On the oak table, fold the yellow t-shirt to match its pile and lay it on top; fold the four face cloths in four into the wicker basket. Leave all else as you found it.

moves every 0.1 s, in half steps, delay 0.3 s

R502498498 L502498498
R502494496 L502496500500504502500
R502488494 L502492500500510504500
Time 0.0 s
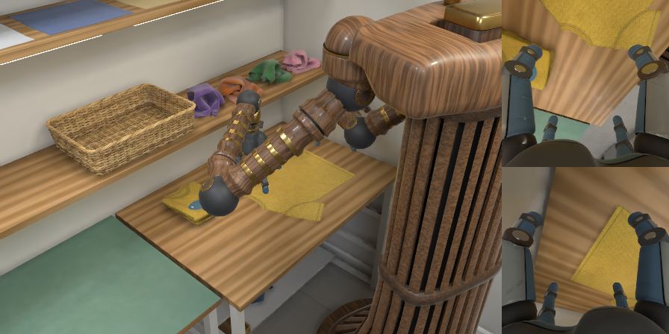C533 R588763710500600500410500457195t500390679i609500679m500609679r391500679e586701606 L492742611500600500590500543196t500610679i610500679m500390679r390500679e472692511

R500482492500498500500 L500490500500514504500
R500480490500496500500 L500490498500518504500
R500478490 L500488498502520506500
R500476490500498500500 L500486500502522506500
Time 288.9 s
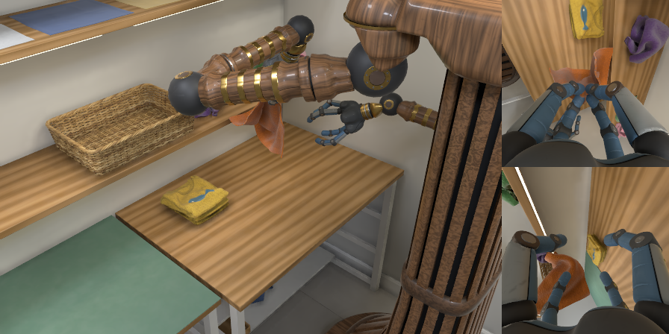C533 R557722658415544528499552415099t500440679i560500679m500559679r440500679e702694578 L512673620473591532405470504008t500513678i514499679m500486680r486500678e458624525

R500502496
R502500498
hold
hold
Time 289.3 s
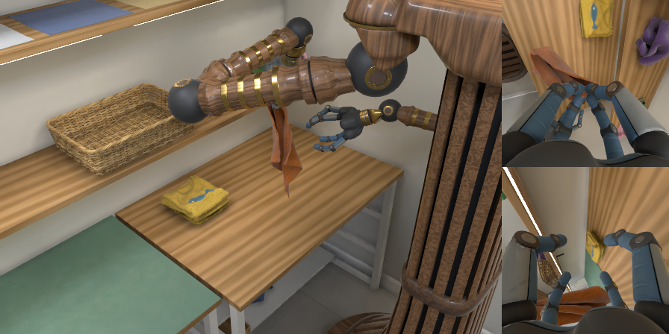C533 R556726655413542525500551414099t500440679i560500679m500559679r440500679e705693581 L514674615478593531403476503008t500513678i514499679m500486680r486500678e458626521

hold
L500498498
R500498496
L500500496
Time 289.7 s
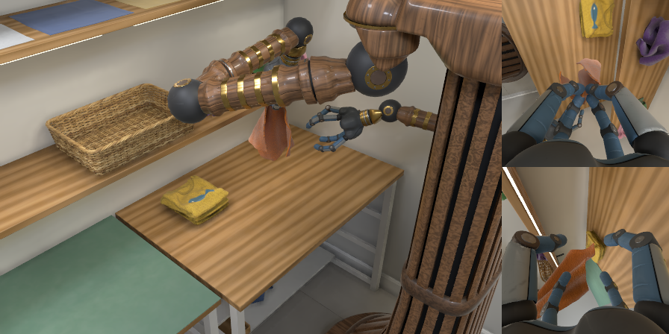C533 R556726655413543525500551414099t500440679i560500679m500559679r440500679e705693581 L514674615478593530403476503008t500513678i514499679m500486680r486500678e458626521

hold
hold
hold
hold
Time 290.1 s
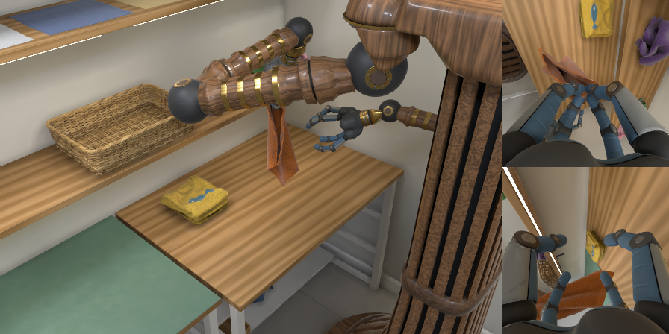C533 R556726655413543526500551414099t500440679i560500679m500559679r440500679e705693581 L514674615478593530403476503008t500513678i514499679m500486680r486500678e458626521

hold
hold
hold
hold
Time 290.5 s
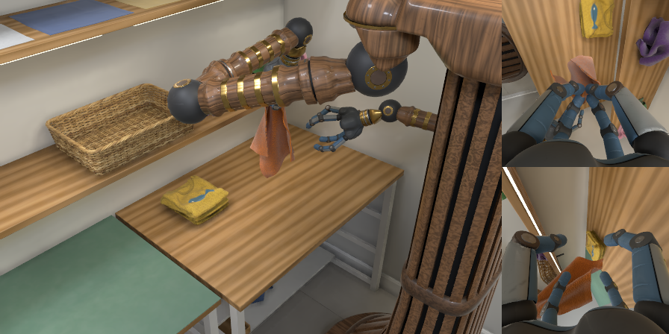C533 R556726655413543525500551414099t500440679i560500679m500559679r440500679e705693581 L514674615478593530403476503008t500513678i514499679m500486680r486500678e458626521

hold
hold
hold
hold
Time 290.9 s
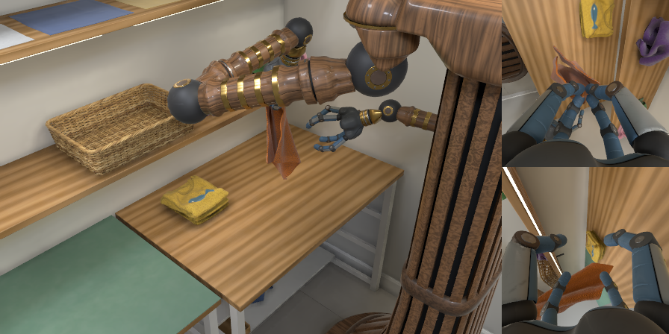C533 R556726655413543525500551414099t500440679i560500679m500559679r440500679e705693581 L514674615478593530403476503008t500513678i514499679m500486680r486500678e458626521

hold
hold
hold
hold
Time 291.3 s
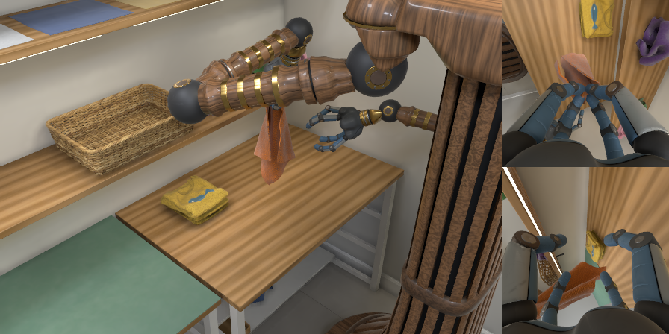C533 R556726655413543525500551414099t500440679i560500679m500559679r440500679e705693581 L514674615478593530403476503008t500513678i514499679m500486680r486500678e458626521

hold
hold
hold
hold
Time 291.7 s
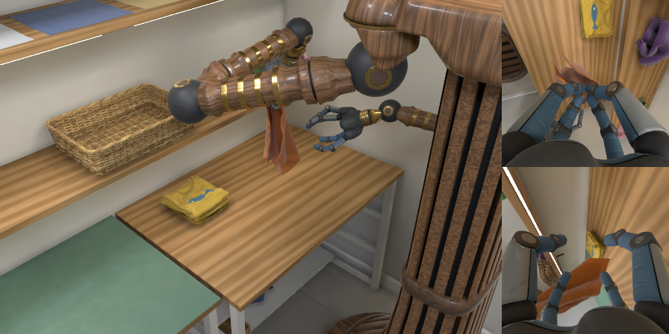C533 R556726655413543525500551414099t500440679i560500679m500559679r440500679e705693581 L514674615478593530403476503008t500513678i514499679m500486680r486500678e458626521

hold
hold
hold
hold
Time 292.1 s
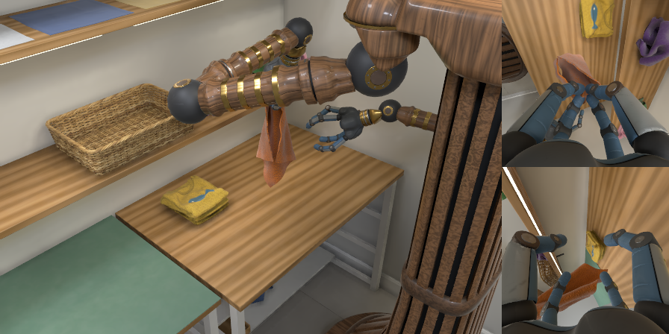C533 R556726655413543525500551414099t500440679i560500679m500559679r440500679e705693581 L514674615478593530403476503008t500513678i514499679m500486680r486500678e458626521

hold
hold
hold
hold
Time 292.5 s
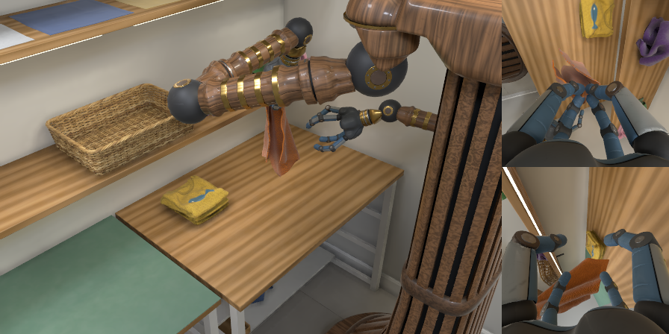C533 R556726655413543525500551414099t500440679i560500679m500559679r440500679e705693581 L514674615478593530403476503008t500513678i514499679m500486680r486500678e458626521

hold
hold
hold
hold
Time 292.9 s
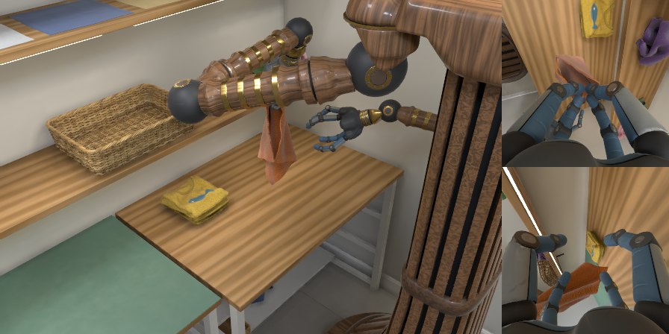C533 R556726655413543525500551414099t500440679i560500679m500559679r440500679e705693581 L514674615478593530403476503008t500513678i514499679m500486680r486500678e458626521

hold
hold
hold
hold
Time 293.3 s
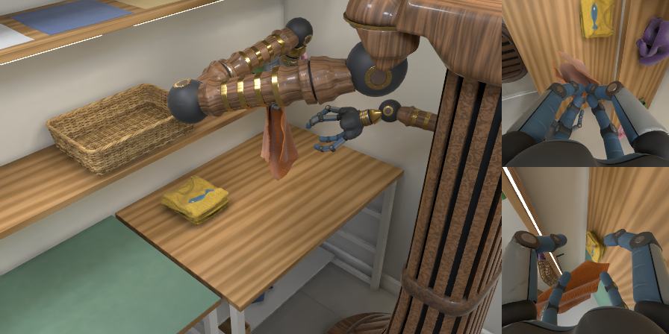C533 R556726655413543525500551414099t500440679i560500679m500559679r440500679e705693581 L514674615478593530403476503008t500513678i514499679m500486680r486500678e458626521

hold
hold
hold
hold
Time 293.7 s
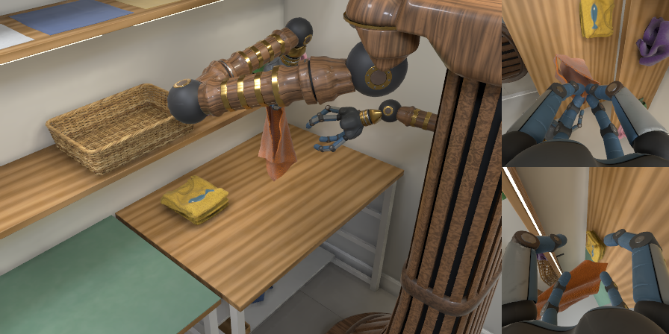C533 R556726655413543525500551414099t500440679i560500679m500559679r440500679e705693581 L514674615478593530403476503008t500513678i514499679m500486680r486500678e458626521

hold
hold
hold
hold
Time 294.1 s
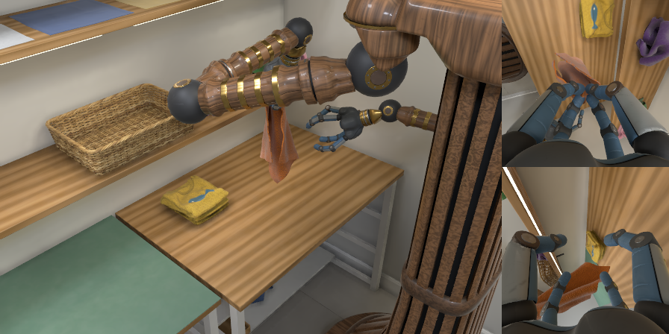C533 R556726655413543525500551414099t500440679i560500679m500559679r440500679e705693581 L514674615478593530403476503008t500513678i514499679m500486680r486500678e458626521

hold
hold
hold
hold
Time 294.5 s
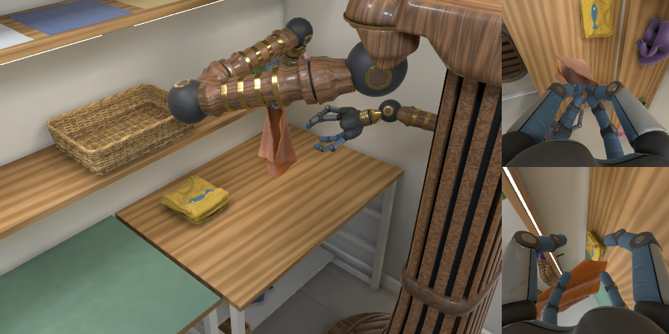C533 R556726655413543525500551414099t500440679i560500679m500559679r440500679e705693581 L514674615478593530403476503008t500513678i514499679m500486680r486500678e458626521

hold
hold
hold
hold
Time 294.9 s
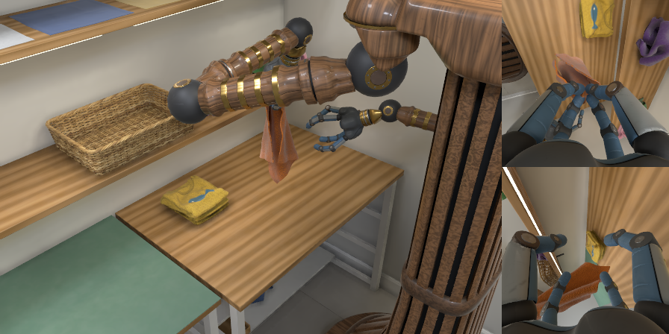C533 R556726655413543525500551414099t500440679i560500679m500559679r440500679e705693581 L514674615478593530403476503008t500513678i514499679m500486680r486500678e458626521

hold
hold
hold
hold
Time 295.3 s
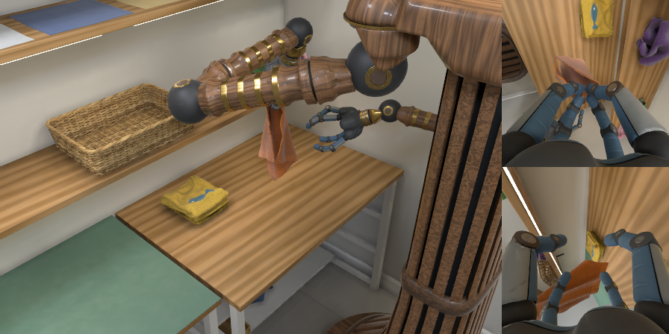C533 R556726655413543525500551414099t500440679i560500679m500559679r440500679e705693581 L514674615478593530403476503008t500513678i514499679m500486680r486500678e458626521

hold
hold
hold
hold
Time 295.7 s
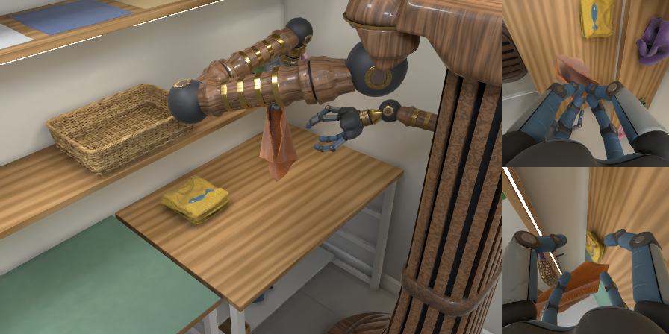C533 R556726655413543525500551414099t500440679i560500679m500559679r440500679e705693581 L514674615478593530403476503008t500513678i514499679m500486680r486500678e458626521

hold
hold
hold
hold
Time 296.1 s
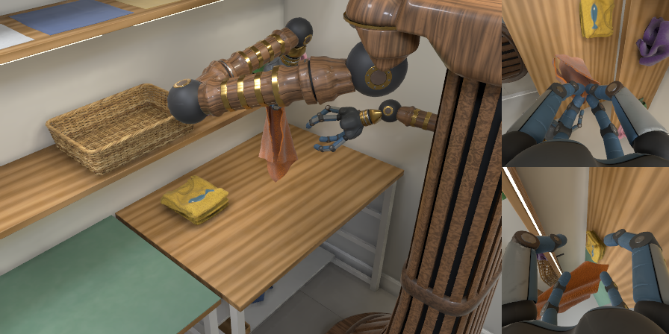C533 R556726655413543525500551414099t500440679i560500679m500559679r440500679e705693581 L514674615478593530403476503008t500513678i514499679m500486680r486500678e458626521

hold
hold
hold
hold
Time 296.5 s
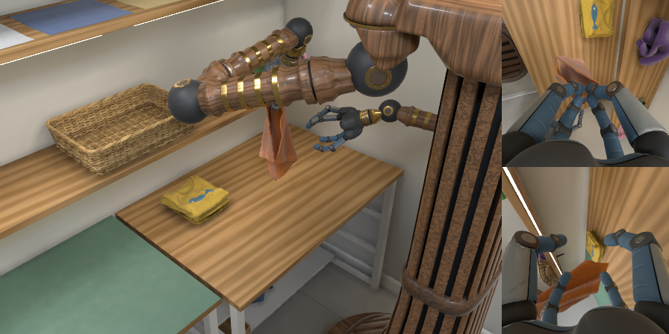C533 R556726655413543525500551414099t500440679i560500679m500559679r440500679e705693581 L514674615478593530403476503008t500513678i514499679m500486680r486500678e458626521

hold
hold
hold
hold
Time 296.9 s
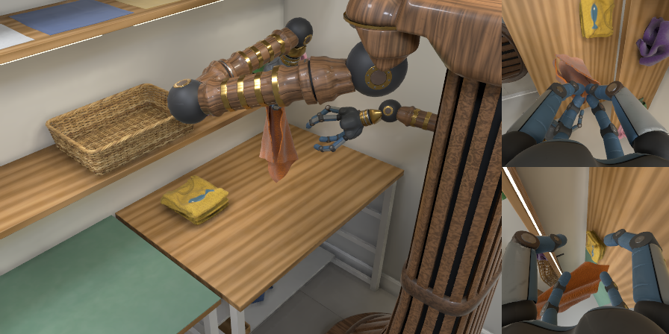C533 R556726655413543525500551414099t500440679i560500679m500559679r440500679e705693581 L514674615478593530403476503008t500513678i514499679m500486680r486500678e458626521

hold
hold
hold
hold
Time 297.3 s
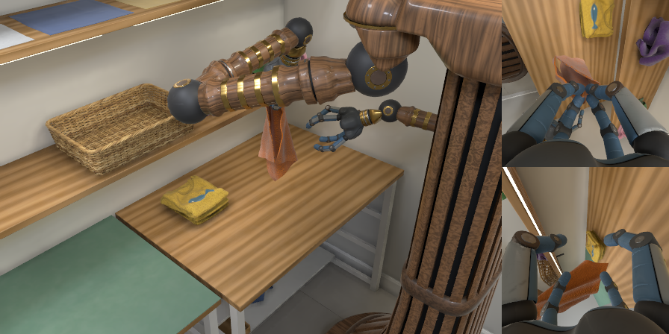C533 R556726655413543525500551414099t500440679i560500679m500559679r440500679e705693581 L514674615478593530403476503008t500513678i514499679m500486680r486500678e458626521

hold
hold
hold
hold
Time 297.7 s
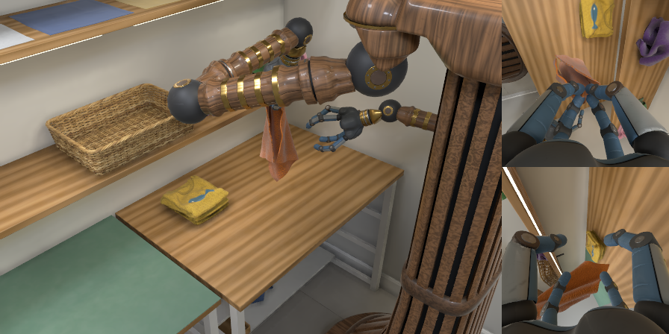C533 R556726655413543525500551414099t500440679i560500679m500559679r440500679e705693581 L514674615478593530403476503008t500513678i514499679m500486680r486500678e458626521

hold
hold
hold
hold
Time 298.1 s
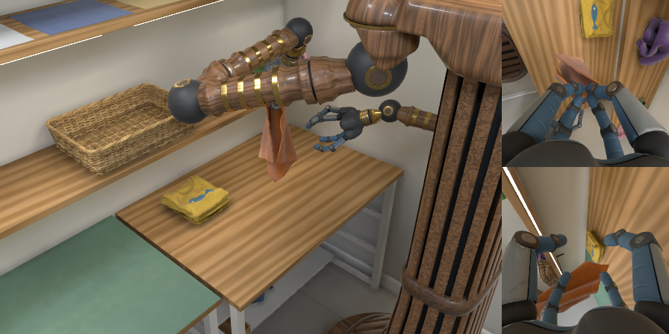C533 R556726655413543525500551414099t500440679i560500679m500559679r440500679e705693581 L514674615478593530403476503008t500513678i514499679m500486680r486500678e458626521

hold
hold
hold
hold
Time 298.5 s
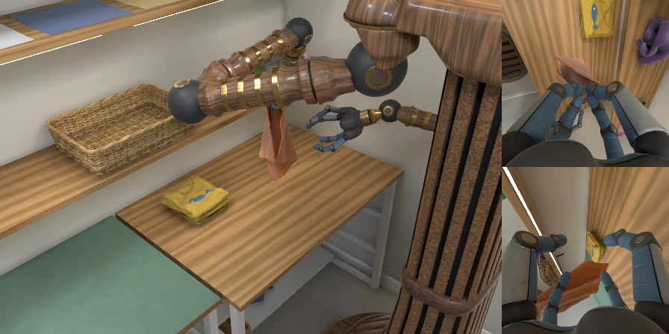C533 R556726655413543525500551414099t500440679i560500679m500559679r440500679e705693581 L514674615478593530403476503008t500513678i514499679m500486680r486500678e458626521

hold
hold
hold
hold
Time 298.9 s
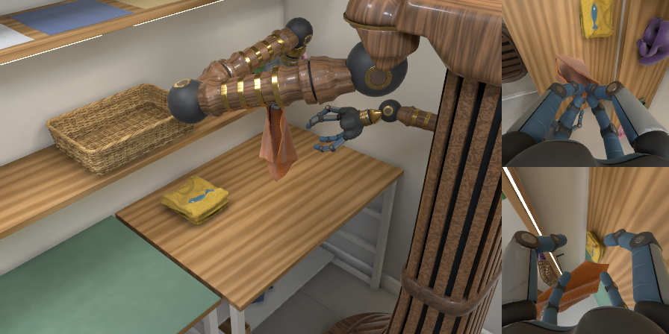C533 R556726655413543525500551414099t500440679i560500679m500559679r440500679e705693581 L514674615478593530403476503008t500513678i514499679m500486680r486500678e458626521

hold
hold
hold
hold
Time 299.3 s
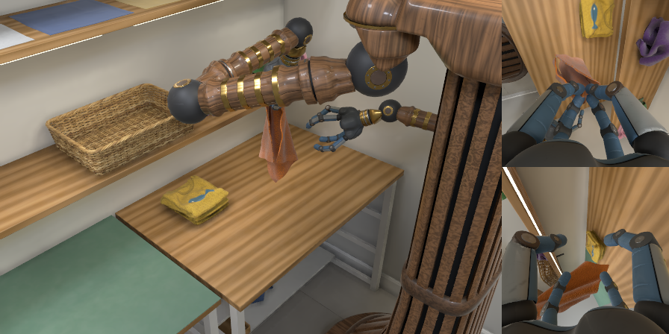C533 R556726655413543525500551414099t500440679i560500679m500559679r440500679e705693581 L514674615478593530403476503008t500513678i514499679m500486680r486500678e458626521

hold
hold
hold
R500498494496500504500t500505500i495500500m500495500r505500500 L502498500500494500500
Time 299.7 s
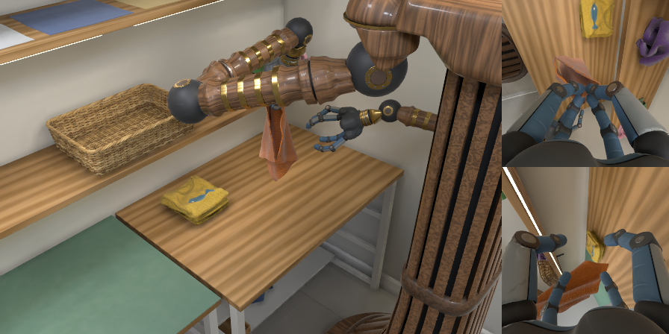C533 R556726655413543525500551414099t500440679i560500679m500559679r440500679e705693581 L514674615478593530403476503008t500513678i514499679m500486680r486500678e458626521

R500496492492502506500t500511500i490500500m500490500r510500500 L502500502502486498500
R500496492488504506500t500512500i488500500m500488500r512500500 L502500504502482498500e500484516
R498496490488506508500t500512500i488500500m500488500r512500500 L502502504502480498500e496462520
R498496488488506508500t500513500i488500500m500488500r512500500 L500500506502478498500
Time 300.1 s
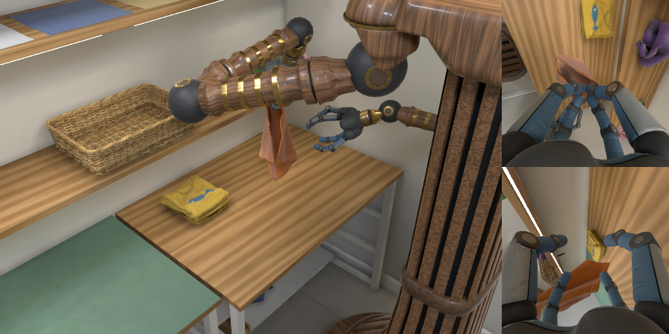C533 R555726654412542525499549413095t500443679i558500679m500557679r442500679e705693581 L514674616477593530403476500007t500513678i514499679m500486680r486500678e458627522

R500496488486506508500t500513500i488500500m500488500r512500500 L500502506502478496500e500478518
R498494488486506510500t500513500i488500500m500488500r512500500 L502502506502476496500e498464522
R498494486486506510500t500512500i488500500m500488500r512500500 L502502506502474496500
R498494486484506510500t500506500i489500500m500489500r511500500 L502502506502472496500e504480524
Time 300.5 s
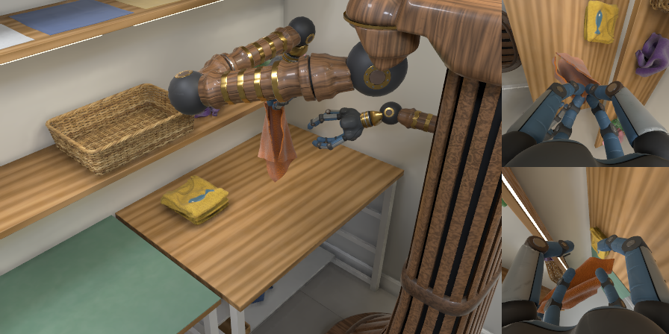C533 R555725652411539525492540409064t500459679i543500679m500543679r457500679e705692579 L514675617475593527404478484007t500513678i514499679m500487680r486500678e458623526

R498494486482506512500t500504500i494500500m500495500r505500500 L502502506502472496500i456501464e504464528
R496494486482508512500t500502499i498500499m500498499r502500499 L502502508502470498500
R496494484482508512500t500505498i495500497m500495497r505500497 L502502508502468496500e508482528
R496492484480508514500t500501500i498500500m500498500r502500500 L502502508502468496500e506468528
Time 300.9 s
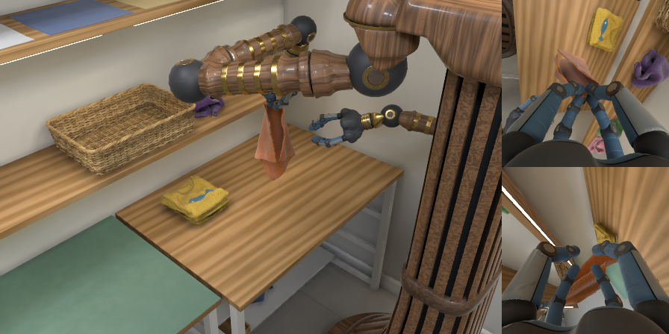C533 R554724650410535525485528405038t500472679i530500679m500529679r470500679e705692576 L514676619472593523408481465007t500513678i514499679m500487680r486500678e458617530

R498494484480508514500t500499501 L500502510502468496500e506480524
R496494482480508512500t500498501 L502504510502466496500e508484526
R496492482480508512500 L500502508504466496500e510478526
R496492482480508514500 L500502508504466496500e508488520
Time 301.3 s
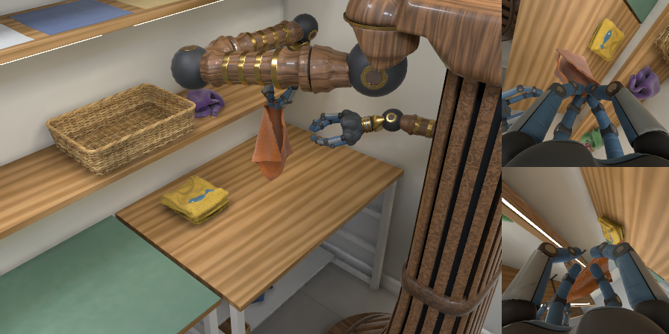C533 R553723647408530526477511403031t500475678i526500678m500526678r474500678e706692573 L514677621469594517419484443007t500513678i514499679m500487680r486500678e460611537

R496494482480508514500 L502502510502464494500e508504518
R496494482478508514500 L502504510502464494500e510494522
R496494482478508514500 L502504510504466496500e510478524
R496492482480508514500 L500502510504466496500e508488518
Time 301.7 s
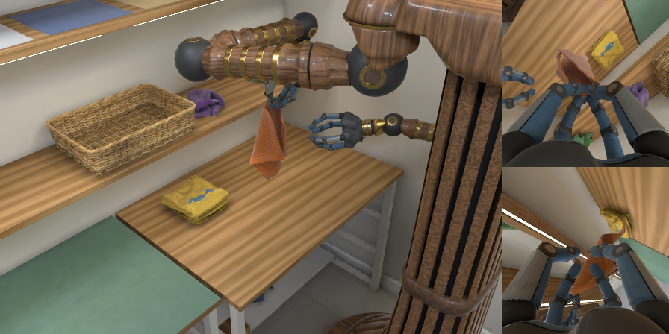C533 R552722644407525527470494405033t500474679i527500679m500527679r473500679e706692570 L514678623469594511436488424007t500513678i514499679m500487680r486500678e462608542

R496492482480508514500 L500500508504464496500e508506514
R496494480480508512500 L500502508502466496500e508494516
R496494482480508512500 L500504510502466496500e506476516
R496492484480508514500 L500502510504468496500e508486516
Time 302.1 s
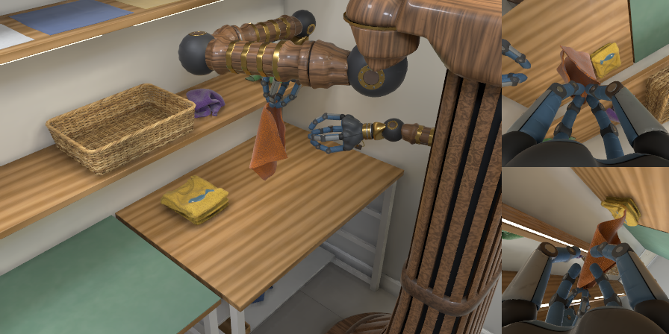C533 R551720640407519530466475409033t500473679i527500679m500527679r473500679e706691566 L514679626470595505459492409007t500513678i514499679m500487680r486500678e464605547

R496494484482508512500 L500502508502468496500e504506508
R498494484482508512500 L500502506502470496500e506516508
R496492484482506512500 L500502506504470496500
R496494484484506510500 L500502506504472496500
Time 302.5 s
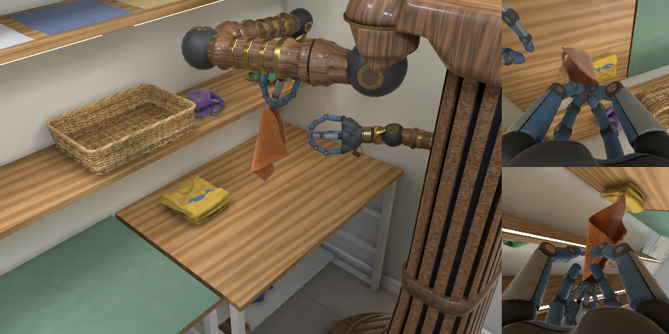C533 R550719637407515533464458417033t500473679i527500679m500527679r473500679e705691564 L514680628473596499483494402007t500513678i514499679m500487680r486500678e465603550

R496494486486506510500 L500502506502474498500
R498494486486506510500 L500502506502474498500e508506512
R498496486486506508500 L502502506502476498500
R498496488488506508500 L500500504502480498500
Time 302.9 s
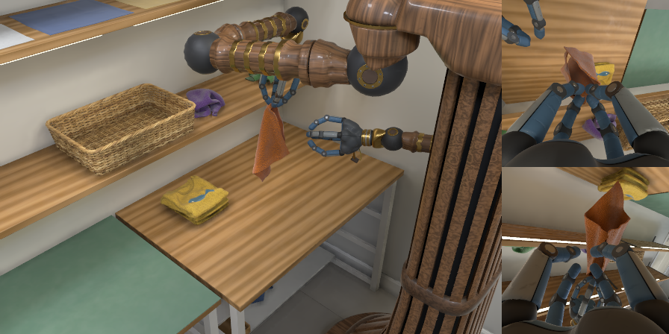C533 R549718634408512536463444426033t500473679i527500679m500527679r473500679e705690562 L514681630476597495505496400007t500513678i514499679m500487680r486500678e466607552

R498496488488504508500 L500500502502480498500
R498496490490504508500 L500502504502482498500
R500496492492504506500 L500502504502484498500
hold
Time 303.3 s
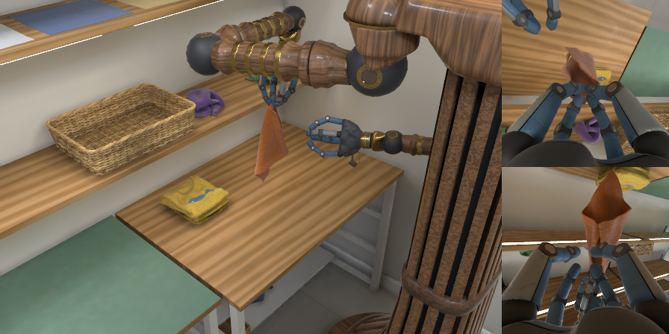C533 R548717632409510539464434433033t500473679i527500679m500527679r473500679e706690561 L514681632479597492522497403007t500513678i514499679m500487680r486500678e468608553

R502498496498500502500
hold
R500500498500500500500
hold
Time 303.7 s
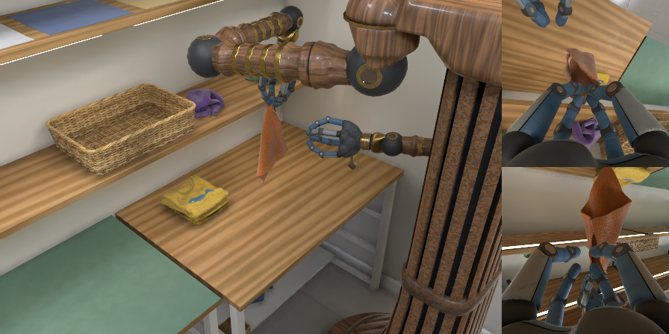C533 R548716631409509541465430438033t500473679i527500679m500527679r473500679e707690562 L514682633481598491531497405007t500513678i514499679m500487680r486500678e468610554

R500500496
L500498498500498500500
L502498498
hold
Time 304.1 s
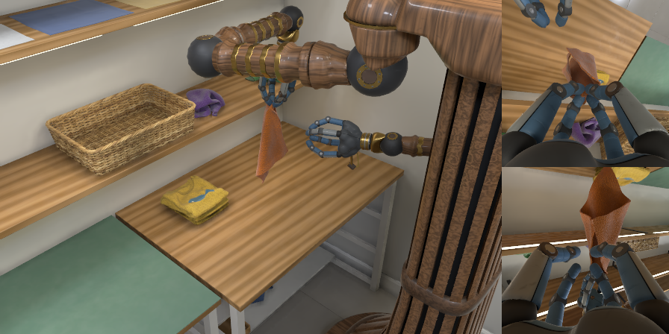C533 R548716631409509541466429438033t500473679i527500679m500527679r473500679e707690563 L514682633481598491531497405007t500513678i514499679m500487680r486500678e468610554

hold
hold
hold
hold
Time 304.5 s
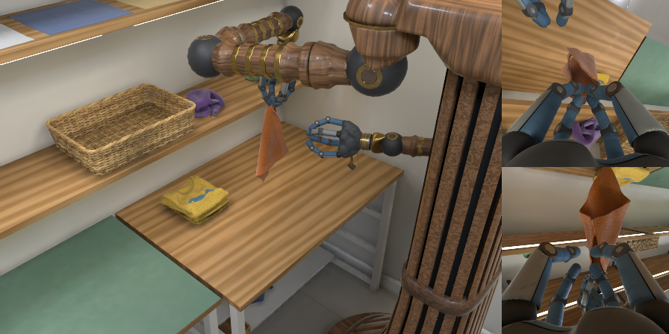C533 R548716631409509540466429438033t500473679i527500679m500527679r473500679e707690563 L514682633481598491531497405007t500513678i514499679m500487680r486500678e468610554

hold
hold
hold
hold
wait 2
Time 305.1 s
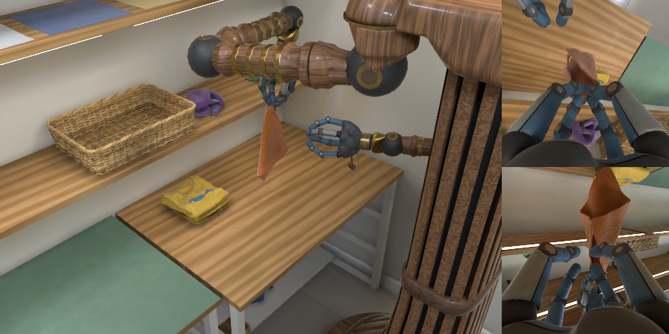C533 R548716631409509540466429438033t500473679i527500679m500527679r473500679e707690563 L514682633481598491531497405007t500513678i514499679m500487680r486500678e468610554

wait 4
Re498502502
Re502502512
Re504502520
Re506500526
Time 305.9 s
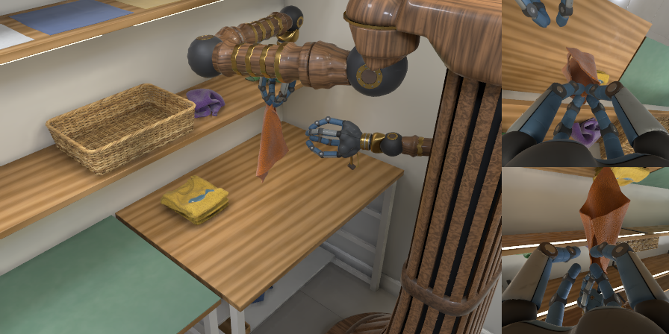C533 R548716631409509540466429438033t500473679i527500679m500527679r473500679e707690563 L514682633481598491531497405007t500513678i514499679m500487680r486500678e468610554

Re508498534
Re510498540
Re510498544
Re508498544
